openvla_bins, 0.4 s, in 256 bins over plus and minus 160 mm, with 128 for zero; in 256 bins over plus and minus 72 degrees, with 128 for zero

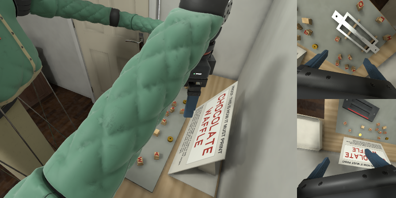R 97 -8 434, -1 74 67, 5 -67 74, 110. L 187 -201 1041, -1 74 67, 4 -67 74, 110. Base. Camera 709, 1 -74 -67

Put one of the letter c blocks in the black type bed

122 117 180 128 147 145 128 109 114 173 128 114 115 94 128 128 128
